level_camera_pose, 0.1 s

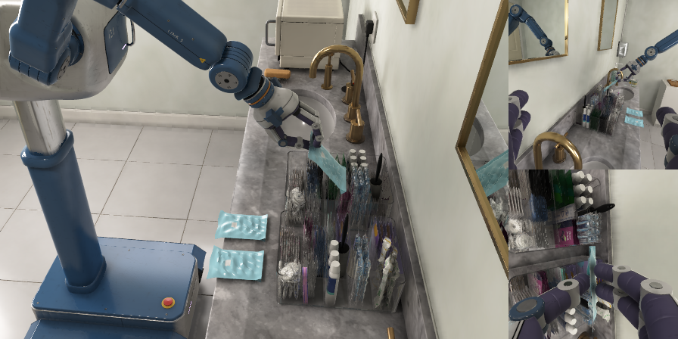R 115 569 817, 67 74 7, 74 -66 -8, 3, tips 0 -11 146, 12 9 146, -12 9 146. L 127 423 1472, 24 7 -97, -97 -3 -25, 126, tips 0 75 145, 12 -74 147, -12 -74 147. Camera 845, 0 62 79, 100 0 0
R529642454567574507574434492003t500500500i500500500m500500500 L532606618524507403403497475126t500500500i500500500m500500500

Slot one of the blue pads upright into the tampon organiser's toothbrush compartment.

R535643449560580505580440489000t500509496i500494497m500491496 L532606618524506403403497475126
